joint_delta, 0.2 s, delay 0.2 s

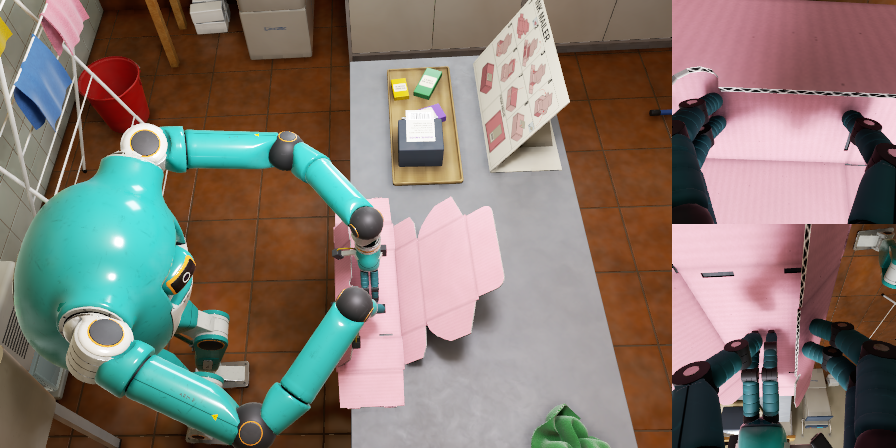R joints 80 42 -41 88 82 -90 -127, 543 -57 64, -1 38 -92, -100 -4 0, 39, tips 0 -29 146, 12 31 147, -12 24 146. L joints 91 32 -56 73 72 -96 -33, 570 59 18, 0 -1 -100, -2 100 -1, 110, tips 0 64 146, 12 -63 147, -12 -63 147. Torso joints 424. Base. Camera 599 -673 1386, -7 54 -84, 100 2 -7

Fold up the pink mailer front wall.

R479524509574488508542497t500500500i500493499m500500500 L500494492493495499497501t500500500i500500500m500500500 B500500500
